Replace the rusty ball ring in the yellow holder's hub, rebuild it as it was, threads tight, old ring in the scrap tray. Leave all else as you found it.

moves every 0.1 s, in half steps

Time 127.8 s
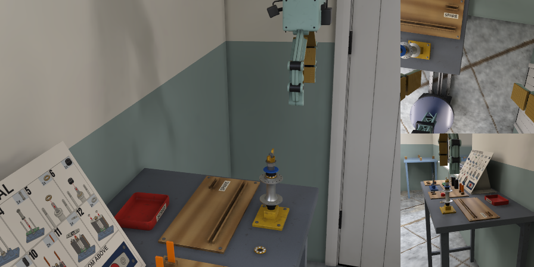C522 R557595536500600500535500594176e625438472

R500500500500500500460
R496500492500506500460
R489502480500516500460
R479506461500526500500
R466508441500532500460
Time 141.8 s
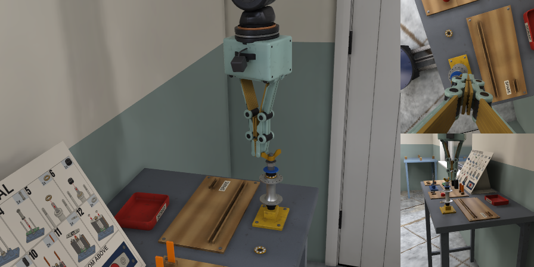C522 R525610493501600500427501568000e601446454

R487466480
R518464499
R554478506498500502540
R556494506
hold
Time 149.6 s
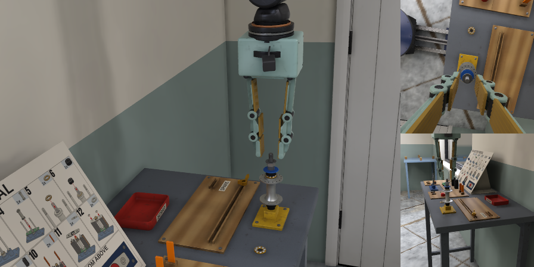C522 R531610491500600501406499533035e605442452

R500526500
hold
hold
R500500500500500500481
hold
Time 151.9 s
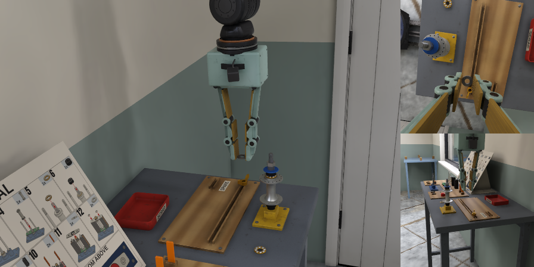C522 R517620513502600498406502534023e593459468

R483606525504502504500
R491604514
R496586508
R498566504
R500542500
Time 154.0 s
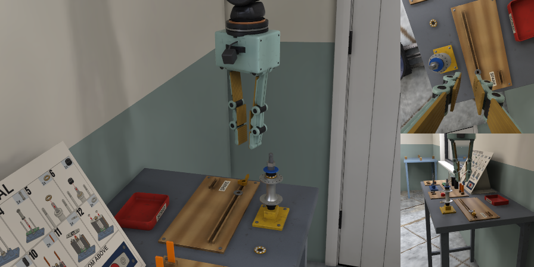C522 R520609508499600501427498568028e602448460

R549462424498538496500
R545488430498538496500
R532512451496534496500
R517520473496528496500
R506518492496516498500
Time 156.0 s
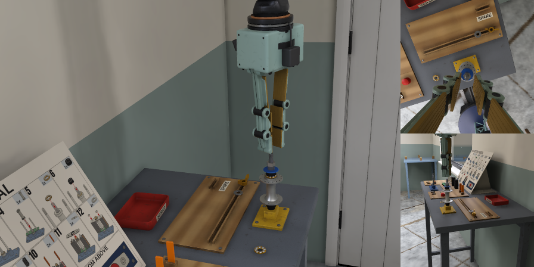C522 R531605491500600500578500563028e608440451

R500500500500582500500
R500500500500582500500
R500500500500584500500
R500500500500584500500
R500500500500584500500
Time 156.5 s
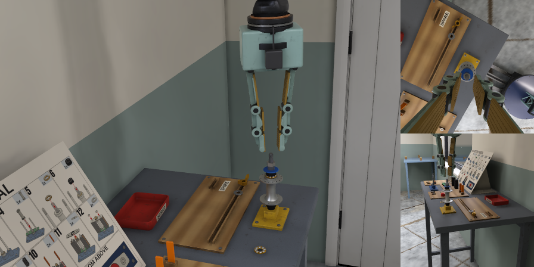C522 R531605491500600500600500491028e608440451

R500502500500584500500
R500502500500572500500
R500500500500542500500
hold
hold
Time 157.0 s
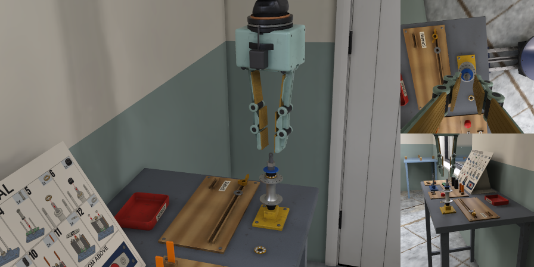C522 R531605491500600500583500444028e608440451

hold
R500512500500514500500
R500526500500530500500
R498540500500538500500
R500542500500536500500
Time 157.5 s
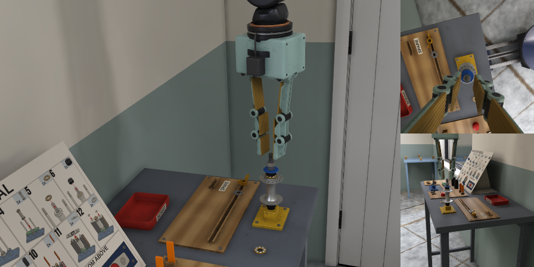C522 R531610491501600500572499431028e605442453

R500530500500522502500
R500518500
R500506500
R500502500502500500500
hold
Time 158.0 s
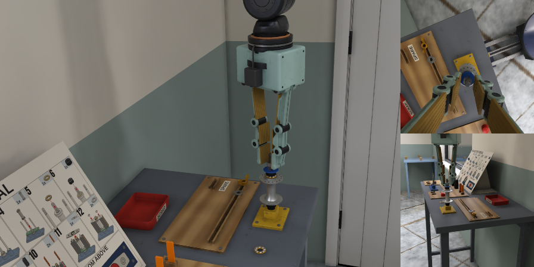C522 R531615491500600500565500424028e603444454

R500500500500500500481
R500500500
hold
hold
R500500500
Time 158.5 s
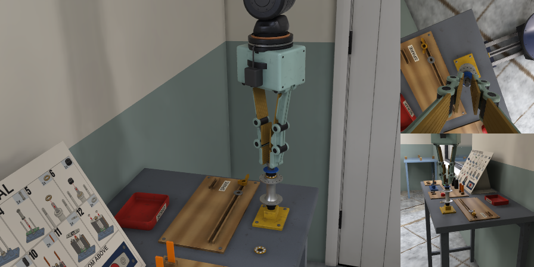C522 R531615491500600500565500424017e603444454

hold
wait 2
R500500500500466500500
R500500500500432500500
R500500500500418500500
R500500500500418500500
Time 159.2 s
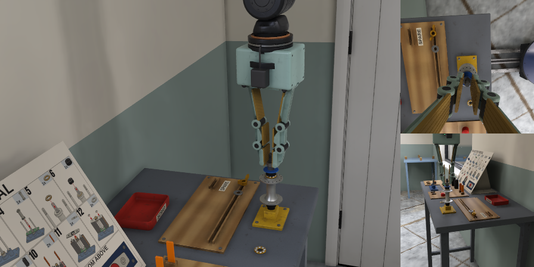C522 R531615491500600500589500454016e603444454

R500500500500418500500
R500500500500418500500
R500500500500418500500
R500500500500418500500
R500500500500416500500
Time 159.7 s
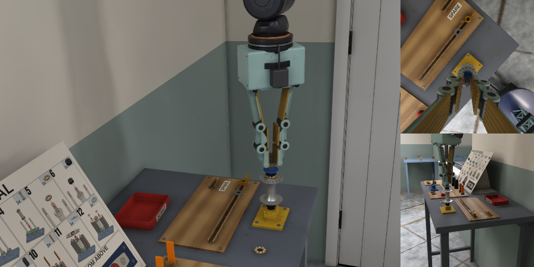C522 R531614491500600500596500528016e603444454

R500500500500416500500
R500500500500418500500
R500500500500418500500
R500500500500418500500
R500500500500418500500
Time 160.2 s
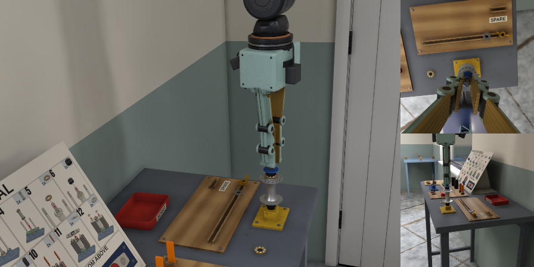C522 R531614491500600500550500586016e603444454

R500500500500418500500
R500500500500418500500
R500500500500418500500
R500500500500418500500
R500500500500418500500
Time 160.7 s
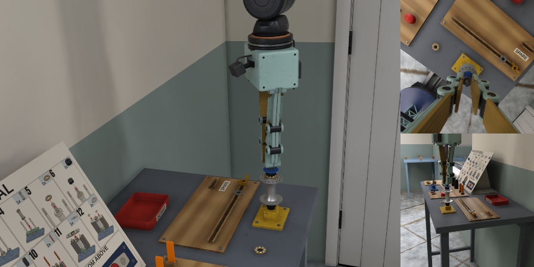C522 R531614491500600500477500597016e603444454

R500500500500418500500
R500500500500416500500
R500500500502418500500
R500500500502418500500
R500500500500418500500
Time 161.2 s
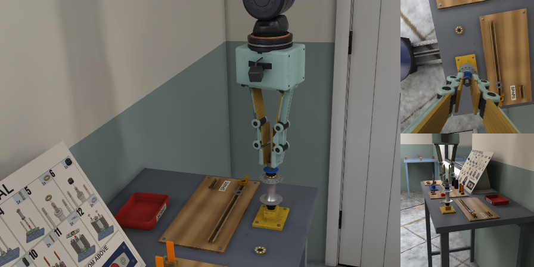C522 R531614491500600501416500555016e603444453

R500500500498418500500
R500500500500418500500
R500500500502418500500
R500500500500418500500
R500500500498416500500
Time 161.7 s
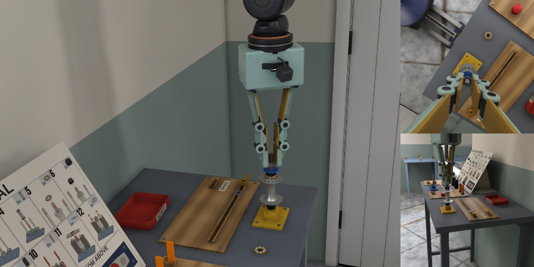C522 R531614491500600501401500490016e603444453

R500500500500418500500
R500500500502418500500
R500500500500418500500
R500500500498438500500
R500500500500472500500
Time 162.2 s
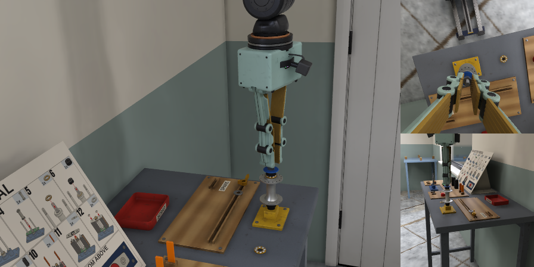C522 R531614491500600499437500422016e603444454

hold
R500500500500500500500
hold
hold
R500500500500500500511
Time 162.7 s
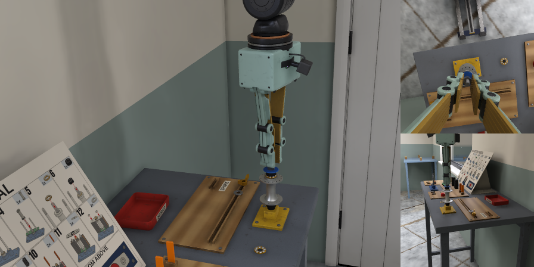C522 R531614491500600500439500421016e603444454

hold
hold
hold
hold
R500500500500522500500
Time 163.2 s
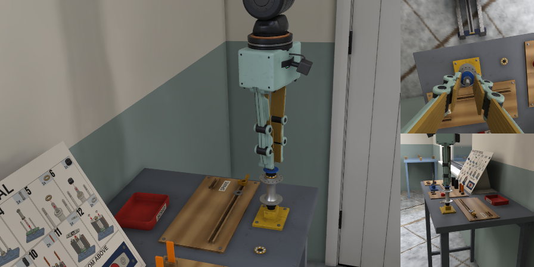C522 R531614491500600500438500422027e603444454

R500500500500554500500
R500500500500578500500
R500500500500584500500
R500500500500584500500
R500500500500584500500
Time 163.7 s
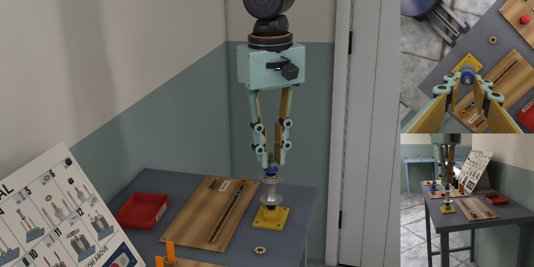C522 R531614491500600500402500481027e603444454

R500500500500584500500
R500500500500584500500
R500500500500584500500
R500500500500584500500
R500500500500584500500
